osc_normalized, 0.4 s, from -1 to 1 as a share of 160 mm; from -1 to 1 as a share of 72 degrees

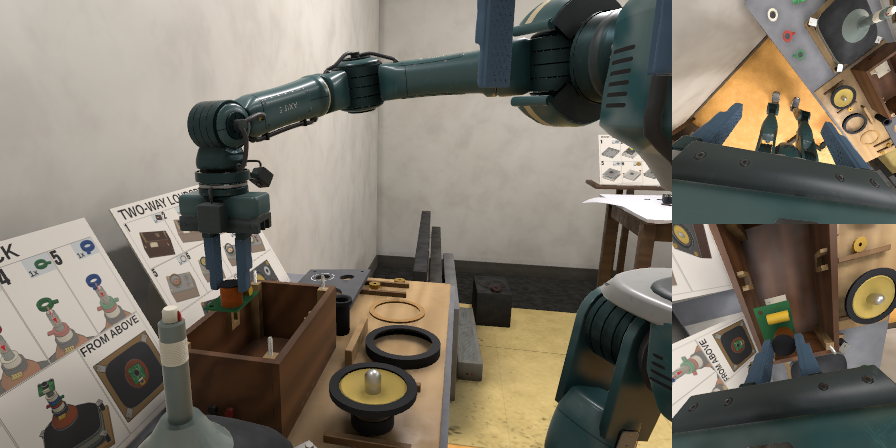R 533 -300 193, 0 1 -100, -80 60 1, 30. L 402 114 444, 0 0 -100, 0 -100 0, 110. Base. Camera 630 328 417, -36 -90 -23, -93 38 -1

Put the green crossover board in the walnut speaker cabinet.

[0.021, 0.007, -0.083, -0.001, 0.006, -0.006, 1.00, 0.000, 0.000, 0.000, 0.000, 0.000, 0.000, -1.00, 0.000, 0.000, 0.000]
